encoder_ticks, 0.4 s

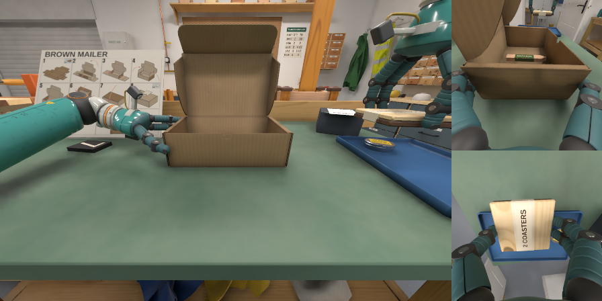R joints 82 81 -51 107 -85 96 -127, 472 -308 966, 2 0 -100, 99 -11 2, 85, tips 0 -56 145, 12 47 147, -12 46 147. L joints 52 31 -4 69 -76 88 -167, 553 111 894, -3 -96 -27, -100 4 -1, 126, tips 0 89 137, 12 -88 137, -12 -87 138. Torso joints 439. Base. Head 0 24. Camera 197 0 1012, 91 0 -41, 0 -100 0
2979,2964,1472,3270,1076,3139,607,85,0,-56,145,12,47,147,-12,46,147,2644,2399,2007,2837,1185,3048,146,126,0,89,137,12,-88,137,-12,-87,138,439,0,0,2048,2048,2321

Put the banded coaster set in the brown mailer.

3082,2766,1425,3293,1023,3173,781,70,0,-44,146,12,40,147,-12,37,147,2643,2399,2007,2839,1185,3048,146,126,0,77,143,12,-80,141,-12,-79,142,439,0,0,2048,2048,2320
